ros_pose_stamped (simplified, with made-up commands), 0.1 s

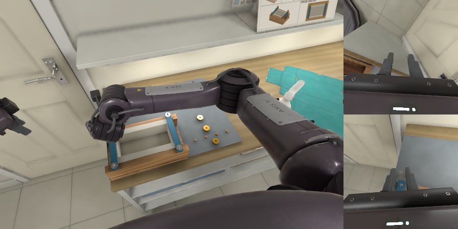R 529 117 151, 70 20 -69, 27 -96 0, 20. L 527 361 200, 17 0 -99, 85 51 14, 32. Base. Head -16 54. Camera 127 -16 656, 56 -17 -81, -28 -96 0
right_pose: {position: {x: 0.5285, y: 0.1169, z: 0.1508}, orientation: {x: -0.910, y: -0.126, z: -0.391, w: 0.055}}
right_gripper: {position: 0.0197}
left_pose: {position: {x: 0.5273, y: 0.3614, z: 0.1996}, orientation: {x: 0.495, y: 0.865, z: 0.039, w: 0.074}}
left_gripper: {position: 0.0316}
base: {forward: 0.0000, left: 0.0000, turn_left: 0.000}
head: {pan: -0.280, tilt: 0.939}

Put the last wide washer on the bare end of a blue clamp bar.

right_pose: {position: {x: 0.5259, y: 0.1180, z: 0.1489}, orientation: {x: -0.912, y: -0.127, z: -0.386, w: 0.053}}
right_gripper: {position: 0.0185}
left_pose: {position: {x: 0.5275, y: 0.3605, z: 0.1998}, orientation: {x: 0.495, y: 0.865, z: 0.040, w: 0.073}}
